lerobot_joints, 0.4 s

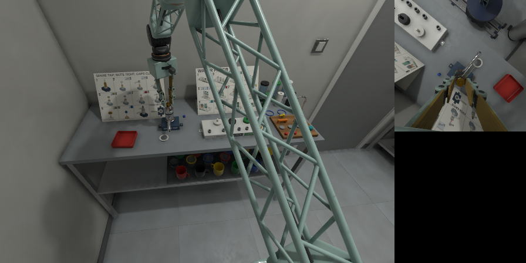R joints -18 46 78 0 56 167, 898 282 187, 0 0 -100, -51 86 0, 35. Torso joints 143. Camera 62 201 737, 72 -8 -69, -10 -99 0
{"j1.pos": -17.9, "j2.pos": 45.9, "j3.pos": 78.0, "j4.pos": 0.3, "j5.pos": 56.2, "j6.pos": 166.9, "grip.pos": 20, "t1.pos": 142.9}

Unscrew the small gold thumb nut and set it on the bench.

{"j1.pos": -17.9, "j2.pos": 45.9, "j3.pos": 78.1, "j4.pos": 0.3, "j5.pos": 56.1, "j6.pos": 168.9, "grip.pos": 0, "t1.pos": 142.9}
